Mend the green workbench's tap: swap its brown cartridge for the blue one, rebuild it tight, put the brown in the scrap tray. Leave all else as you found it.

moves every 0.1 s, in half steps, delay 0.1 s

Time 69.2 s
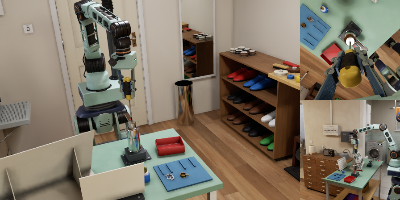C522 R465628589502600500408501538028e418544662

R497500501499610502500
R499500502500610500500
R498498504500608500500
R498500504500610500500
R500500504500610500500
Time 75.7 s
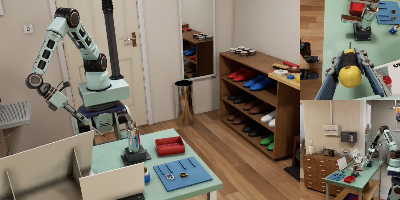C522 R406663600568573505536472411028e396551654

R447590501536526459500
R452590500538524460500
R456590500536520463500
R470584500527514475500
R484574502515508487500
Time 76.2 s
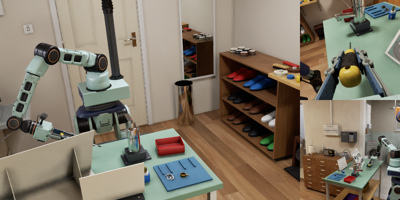C522 R392688600591540507510496401028e371588634

R496558500506504496500
R498544499502502501509
R496534498
R496528500
R493524501
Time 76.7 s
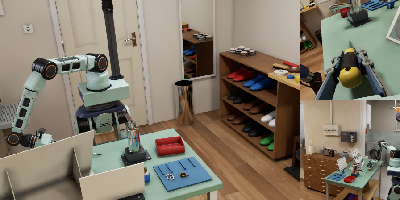C522 R390701600593537507507500400029e365605632

R496520500
R496520500
R496518500500500500500
hold
hold
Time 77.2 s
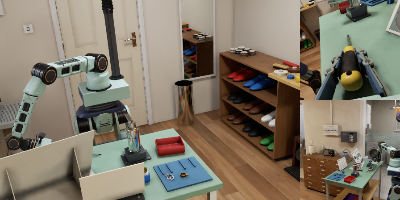C522 R389707600593536507507500400029e363611631

hold
R500500500500500500516
hold
hold
hold
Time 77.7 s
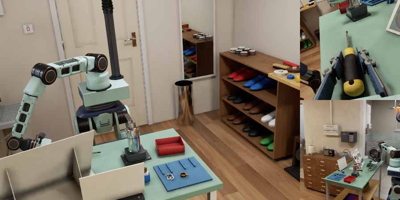C522 R389707600593536506507500400042e363611631

hold
hold
hold
hold
R500474500
R501446498
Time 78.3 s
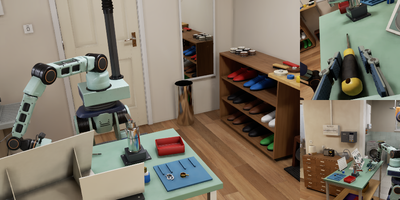C522 R389706600593536506507500400046e363611631

R507430499495498502500
R518428499484496506503
R539436496468492514500
R562446495453486523504
R579448494441480529500
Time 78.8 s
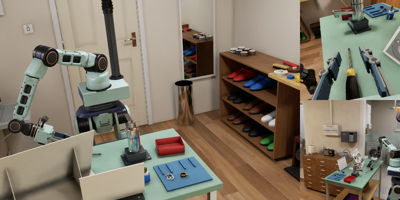C522 R395688599589545503512483402050e368590634

R589446491434476534500
R591446492433470538500
R593446493434466541504
R591448492437464542500
R591446492441462544500
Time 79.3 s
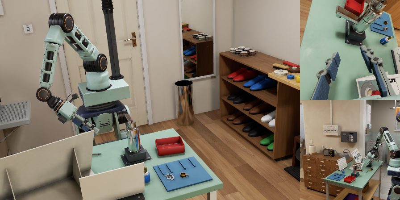C522 R420674597570571487548441435054e389556650

R589446491446460548500
R590446490448458549503
R587448491451458551500
R585448492457458553500
R576452492465462548500
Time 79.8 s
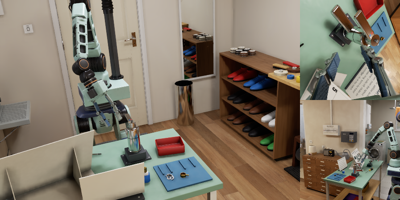C522 R445659595540586469589455491057e410538676

R566460490471466540500
R555470489477470536503
R550482491480474535500
R544498495484478530500
R528522497489484519500
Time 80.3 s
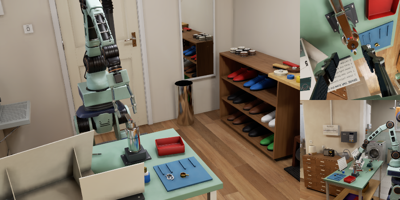C522 R462651593518588457596493525060e421535687

R512532497493492510500
R504524500
hold
hold
hold
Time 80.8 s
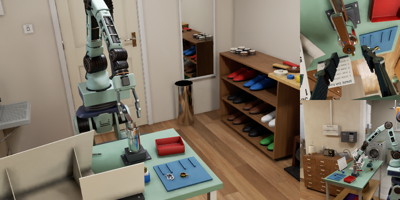C522 R465656592514588454595500531060e426536684

R499514497
R500528496
R501532494499500497500
R502528495
R499516497
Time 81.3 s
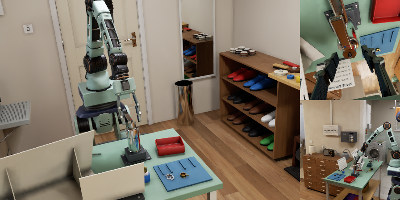C522 R465661591516587454595499531060e428538681

hold
hold
R500500500500500500460
R500500500
hold
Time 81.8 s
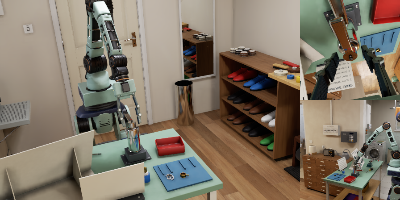C522 R465662591516587454595499531056e429538679

hold
hold
hold
hold
hold
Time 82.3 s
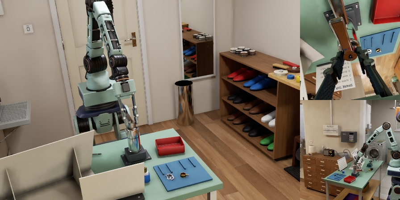C522 R465662591516587454595499531033e429538679

hold
R500498500504500502500
R501496498507500503500
R501492498507500503500
R500488500
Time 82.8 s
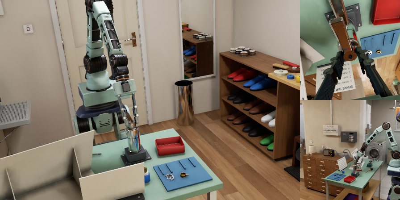C522 R465662591514589457595500531033e429538679

R500490500
hold
hold
R500476500
R496454498498500499500
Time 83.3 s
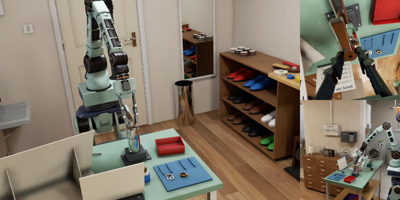C522 R465660591514589458595500531033e428538679

R489452491496502498500
R478470479495504498500
R462492463488506497500
R443510451482506496500
R432524441480508496500
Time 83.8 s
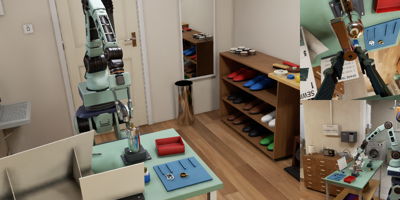C522 R459652585514586451596500528033e424536683

R428532435478510495500
R433548439480508496500
R444562453482506496500
R461582470488504497500
R479594482494502499500
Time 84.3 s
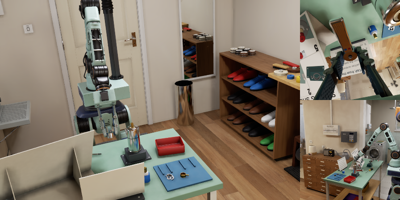C522 R442665570514575435598500521033e423541669

R492604492
R498606499
R499602502
R501588503
R501566503500500500500
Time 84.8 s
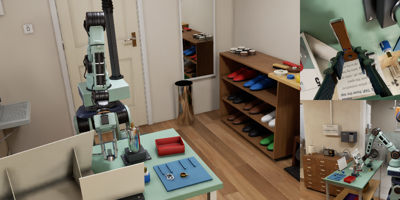C522 R440693568514574434598500520033e431557647

R501546503
R500532500
R500524500
R499514502
R501504503
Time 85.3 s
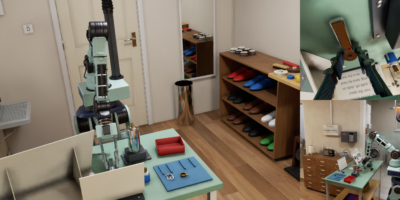C522 R440704568514574434598500520033e434568638

hold
hold
R500506500
R500508500
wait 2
R500504500500500500527
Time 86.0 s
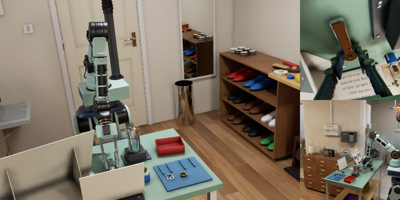C522 R440704568514574434598499520033e434568638

R500502500
hold
hold
hold
hold
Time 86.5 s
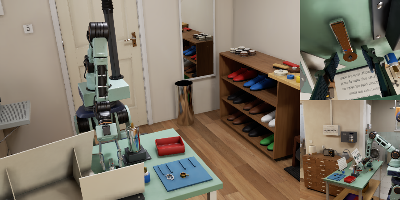C522 R440704568514574434598499520060e434568638

hold
hold
R500472500
R501440503
R498412505502500501500
R496398509502498501506
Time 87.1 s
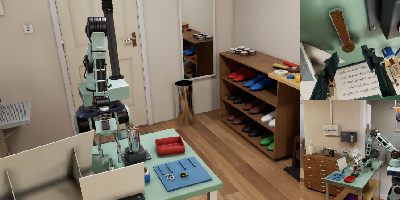C522 R440696569514574434598500520060e433563642

R489394524504494500500
R481400542508492501509
R484408552510488502500
R497420556510486502505
R516434547507488503500
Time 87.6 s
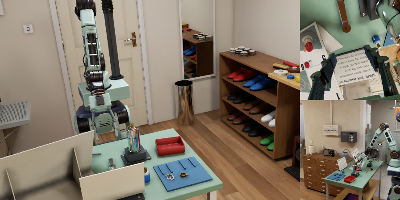C522 R437668578518578439596500528074e419542666

R538446539507490503504
R564450533507488503500
R581450529506488501500
R588464528506490501503
R581488525506492501504
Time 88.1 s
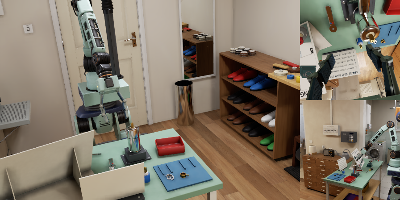C522 R451653589521581446593501537083e411535684

R564516518504492500500
R541538512
R525550509502496501500
R513548506
R504542502
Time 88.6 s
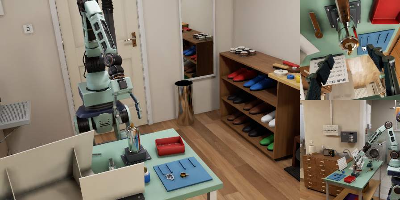C522 R464660593523584450591500542085e419537680

R502536501
R500522500
hold
hold
hold
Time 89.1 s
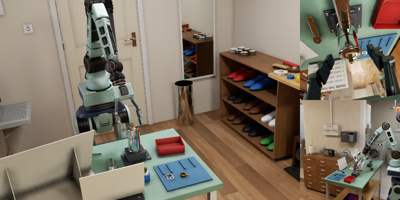C522 R464667593523583450591500542085e428539677

R503514497498500499500e531506499
R503528493e554514491
R506532492499502497500
R501526492
R500514496498500499500
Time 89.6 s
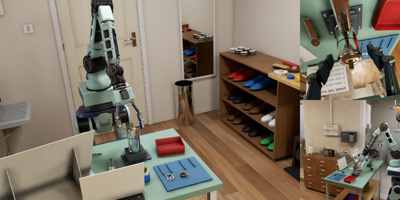C522 R465672592524583449591499541085e436541676

hold
hold
R499500502500500500460
hold
R500500500
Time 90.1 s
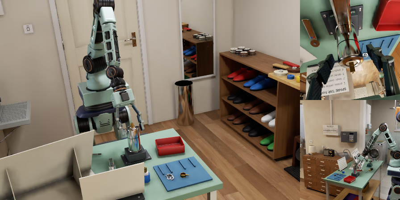C522 R465674591524582449591499542078e439542675

hold
hold
hold
hold
hold
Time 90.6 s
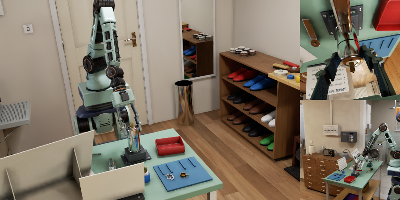C522 R465673591524582449591499542057e439542675

R500490500
R500480500
R500470500
R501466503
R502486501
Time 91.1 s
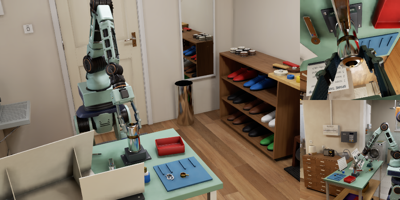C522 R465669591524582449591499542057e435541676

R501498498
hold
hold
R501486503
R501474503
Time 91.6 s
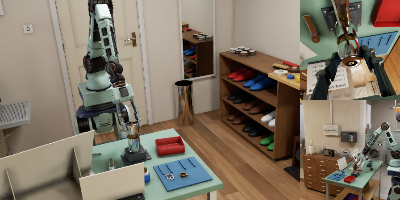C522 R465668591524582449591499542057e433540677

R500468500
R499470497
R499468497
R500466496
R502466496
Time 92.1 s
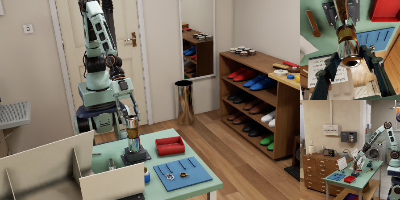C522 R465659591524582448591500541057e421537679

R502476486
R500492470500502500500
R499514447500504500500
R499534429500504500500
R498544416500506500500
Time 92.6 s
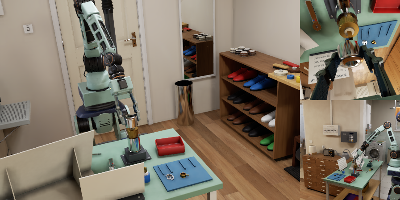C522 R465657582523583448592500540057e415538675

R495548408498508499500
R493552407498508499500
R490554410497506501500
R479560423497508501500
R470570440496510500500
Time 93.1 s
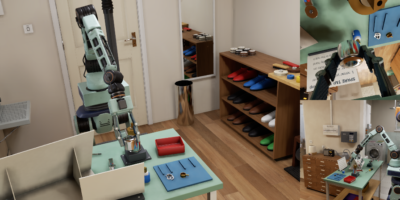C522 R463671558519583447594499534057e420551653

R458578462496510498500
R448582479498512499500
R451576491497510501500
R462570496497508501500
R479556497
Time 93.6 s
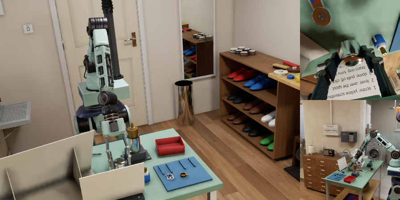C522 R451693551515582445597499525057e434564642

R492544499
R498534499
R500528500
R499518502
R499508502
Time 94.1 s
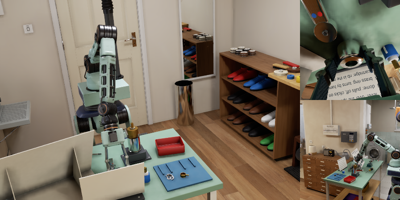C522 R450704550514582444597499524057e443573638

hold
hold
R499502502500500500528
hold
hold
hold
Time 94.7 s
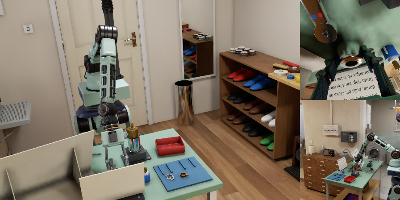C522 R450704550514581444597499524057e443573638

hold
hold
hold
hold
hold
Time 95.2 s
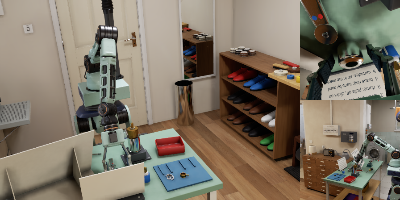C522 R449704550514582444597499524085e443573638

R500474500
R502446501
R502424501
R499416502500502500500
R498422510503508499500
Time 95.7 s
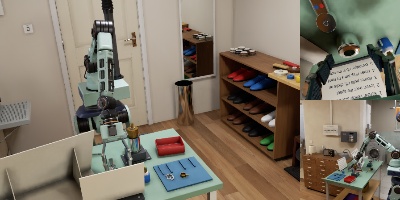C522 R450694550514581444597499524085e438566641

R499438526507516494497
R499456546511530490500
R497470566515544485496
R498476584519560482500
R498476593521572478500
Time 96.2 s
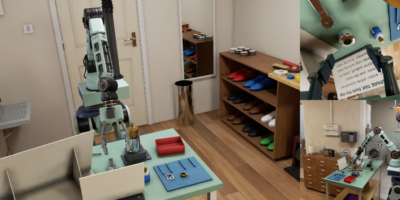C522 R449678560508585448600491501080e429552653

R502474593519580478500e513466560
R504474585517582477496e510474552
R508474571516584479500
R513474560514586478500
R517474549514586478497
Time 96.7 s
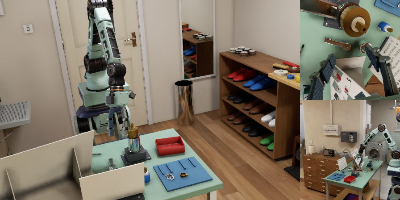C522 R450671583494592462571477433076e433544668

R521474538512586479495
R525474527512586479500
R529474517513588480500
R531476505513586482500
R533476495513586482496
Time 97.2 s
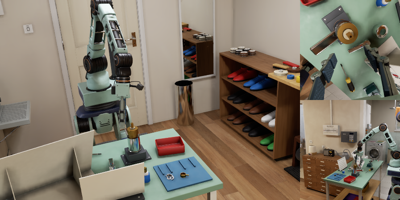C522 R456663593491598481493480402071e436543672

R536478488514582482500
R534482482514574484500e511520465
R526498481509554489500
R516514488508536492500
R509532495503518497500
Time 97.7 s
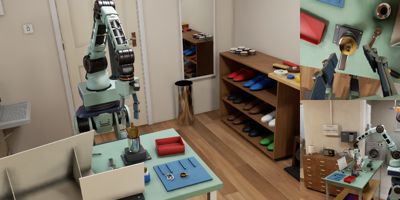C522 R465659590498600498429498429067e441548665

R503540497501506498500
R500528500
hold
R500500500
hold
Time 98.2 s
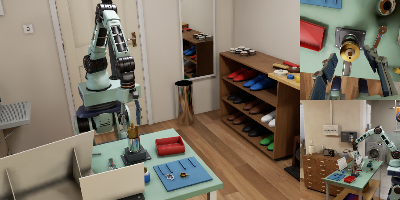C522 R466666589500600500423501436067e443551661

R500502500500502500500
R500514500498514499500
R500526500498526499500
R500530500498530499500
R500528500498526499500
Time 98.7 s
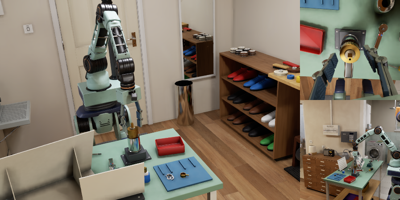C522 R466668589501600500417500444067e444551661

R500518500500516500500
hold
hold
R500498500500500500468
hold
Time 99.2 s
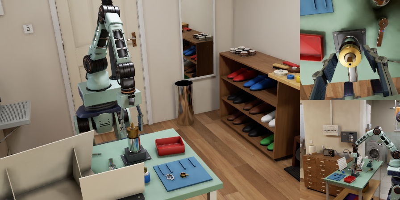C522 R466672589501600499411501455067e446553660

R500500500
hold
hold
hold
hold
hold
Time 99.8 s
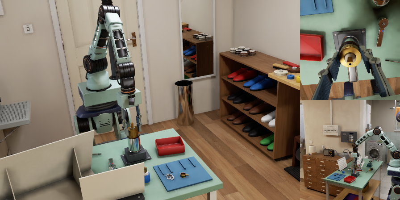C522 R466672589501600499411501455049e446553660

hold
hold
R500500500500474500500
R500500500500444500500
R500500500500416500500
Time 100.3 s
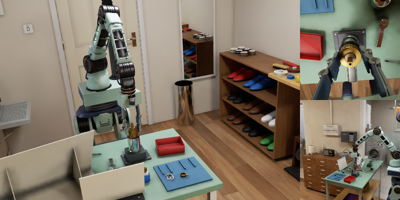C522 R466672589501600499414501448048e445553660

R500500500500396500500
R500500500500390500500
R498502499500388500500
R498502499500386500500
R499502497500386500500
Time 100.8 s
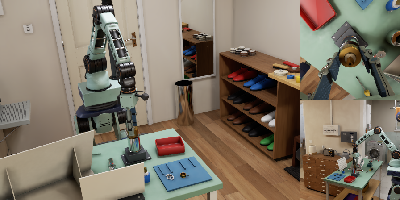C522 R466672590501600499490499400048e439552657

R499502497500386500500
R499502497500388500500
R499502497500388500500
R500502496500386500500
R500502496500386500500
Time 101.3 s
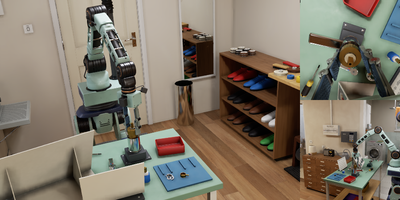C522 R466672590501600499583499444048e432552654

R502502496500388500500
R502504496500388500500
R502504495500388500500
R504504495500386500500
R504504495500386500500e468514479
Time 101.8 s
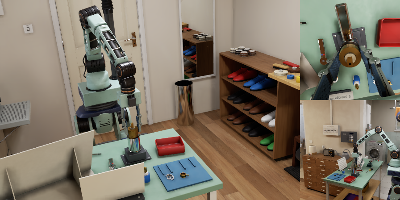C522 R465672590501600499589500546048e424553650

R504504495500386500500
R505504498500388500500
R505504498500386500500
R505504498500386500500
R507504499500388500500
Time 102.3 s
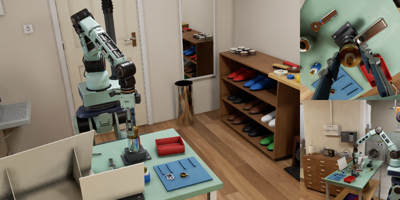C522 R465672589501600499503501600048e416556646

R506504501500388500500e467522476
R506506501503386499500
R506506501503386499500
R506506501503388499500
R505506502502388501500
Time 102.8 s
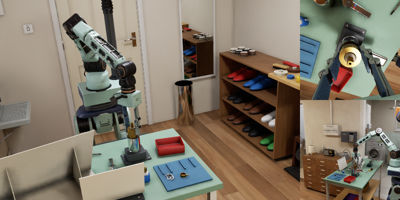C522 R465671589501600498414501550048e407561641

R505506502502386501500
R505506502502390501500
R505506502502408501500
R505506502502430501500
R504506502502462501500
